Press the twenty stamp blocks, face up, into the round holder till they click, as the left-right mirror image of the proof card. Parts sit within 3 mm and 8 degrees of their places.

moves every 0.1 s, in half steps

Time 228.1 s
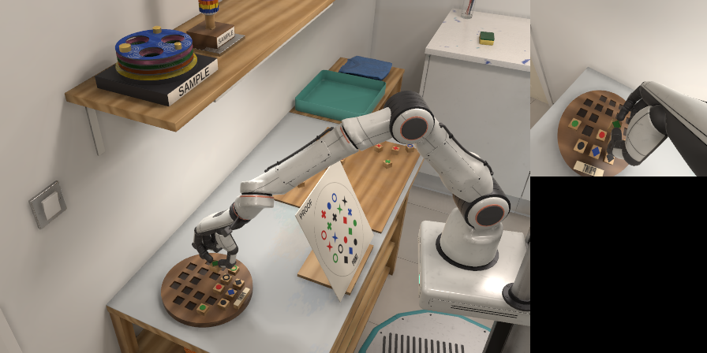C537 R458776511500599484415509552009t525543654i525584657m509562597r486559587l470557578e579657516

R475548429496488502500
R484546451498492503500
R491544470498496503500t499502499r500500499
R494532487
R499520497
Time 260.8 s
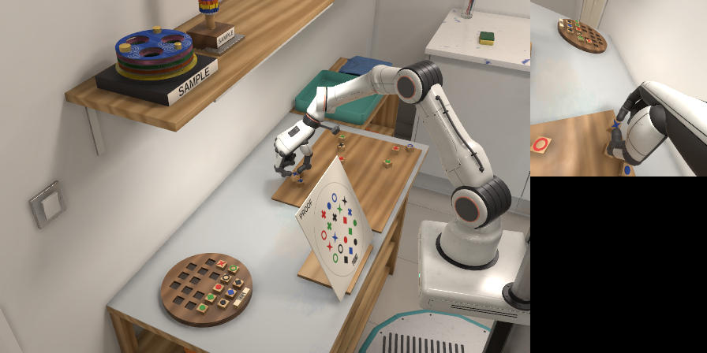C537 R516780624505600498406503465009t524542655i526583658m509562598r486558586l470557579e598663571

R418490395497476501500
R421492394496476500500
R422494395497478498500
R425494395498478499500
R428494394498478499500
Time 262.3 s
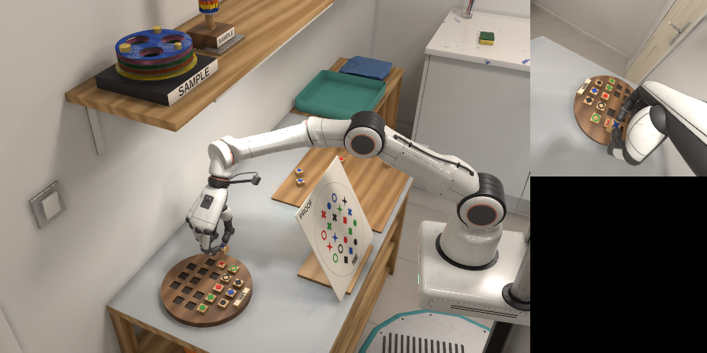C537 R460782536514599500444508417009t524542655i526583658m509562598r486558586l470557579e560685540

R470518436499490502500
R478522453499494502500
R487518472499496502500
R496514488
R499506497
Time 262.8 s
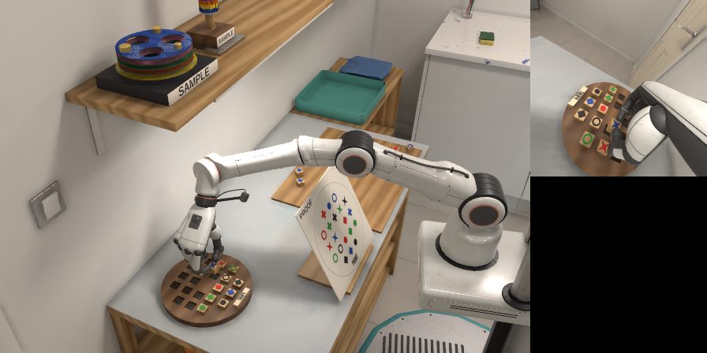C537 R454788522514599501451508413009t524542655i526583658m509562598r486558586l470557579e555695535

R502500501
hold
hold
hold
R502498501
R502500501
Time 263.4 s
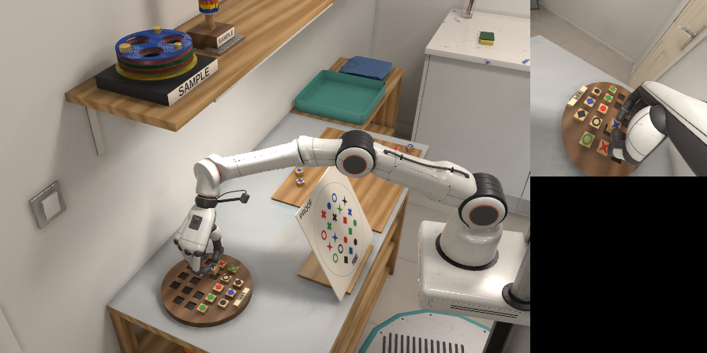C537 R453788522514599501451507413009t524542655i526583658m509562598r486558586l470557579e555695535

R502506501498500499500
R502512504497498498500
R502518504497498498500
R502518501
R502512501498500499500
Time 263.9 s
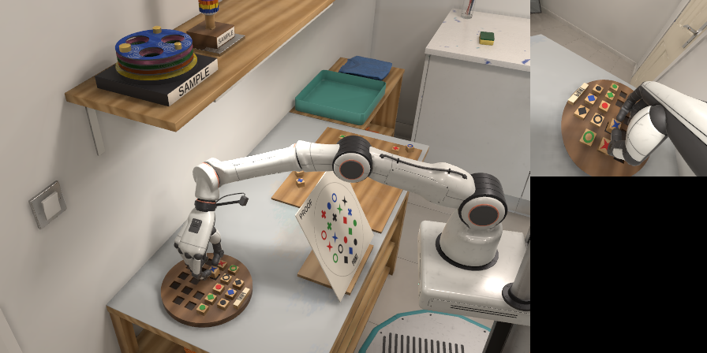C537 R453792522515599499452506413009t524542655i526583658m509562598r486558586l470557579e554700536

R502508501
R500508500
R499508497499500502500
R504506498497500512500
R509502501493500522500
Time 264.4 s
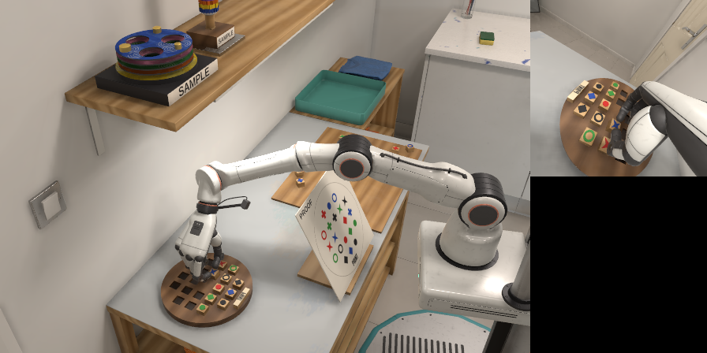C537 R453795522510599497451502413009t525542656i526582658m509562598r486558586l470557579e554699537

R511498502496500517500
R505498503498500506500
hold
R502498501
hold
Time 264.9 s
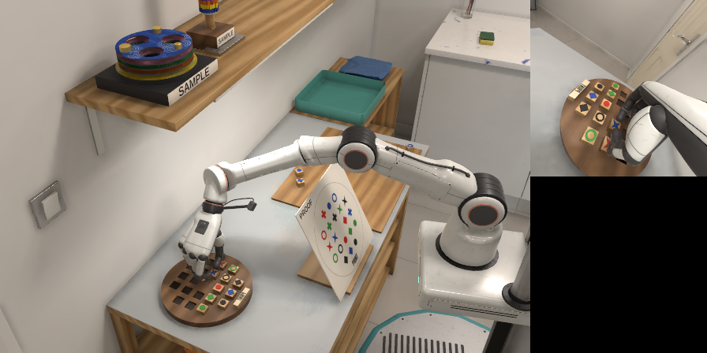C537 R454795522505600495451498413009t525542656i526582658m509562598r486558586l470557579e556693537

hold
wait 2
R503498502
hold
R503498502
hold
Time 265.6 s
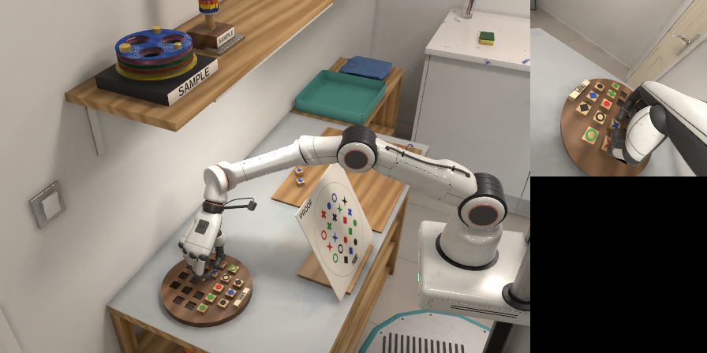C537 R454795522505600495451498413009t525542656i526583658m509562598r486558586l470557579e556693537

hold
Rt500502499i500498499
R503496502t500501500i500499500
Rt500499500i500501500
R502496501t500498500i500502500
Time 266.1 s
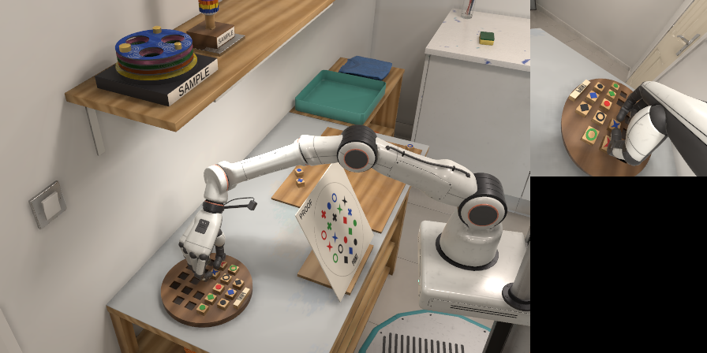C537 R454794522505600495451498413009t525542656i526583658m509562598r486558586l470557579e556692537

R502496501t500497500i500503500
R501492498t500495499i499508499m500500502r500500502l500499502
R500488496502500501500t499491501i498512499m500500505r500500503l500499503
R499484490502500504500t498490503i498514499m500500506r500499506l501498504
R496488481504498505500t499494500m500500505l500500502
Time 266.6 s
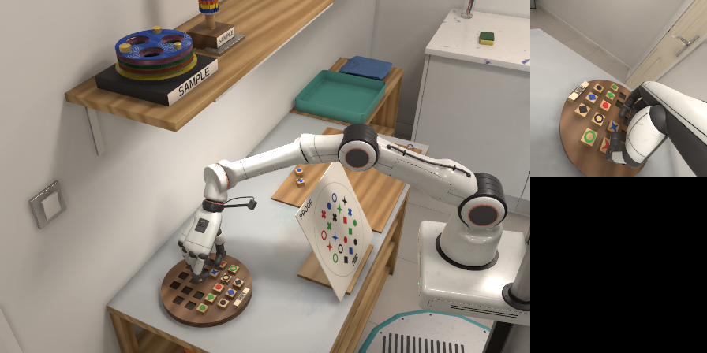C537 R453792522504600496451499413025t524533657i524596657m509561602r486558590l470556581e557690537

R493494474504498505500t500500498l500500503
R491500473506498506500m500500502r499500502l500500502
R495504478504498505500
R500514488502498504500
R502522497
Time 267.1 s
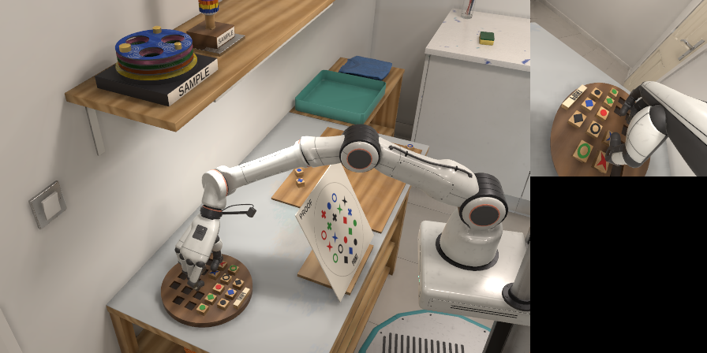C537 R451794516500600500453500412027t524533655i523601657m509561605r486557593l469555584e557689533

R504526500
R507532500
R510542499
R511548498t500499504
R511548498
